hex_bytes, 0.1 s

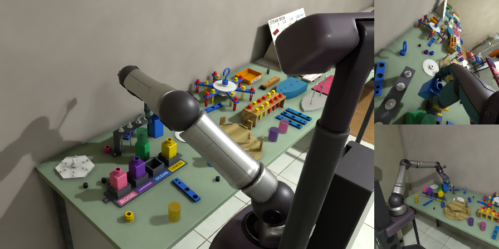R -75 732 1116, 0 100 0, 77 0 63, 36, tips 15 19 124, 23 71 126, 6 71 125, -10 40 59, -21 40 53. Base. Camera 880, 3 56 83, 100 -5 0

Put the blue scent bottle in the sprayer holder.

77878C7087FA8037D2C6C800800800800800800800800800800800800800800800800800800
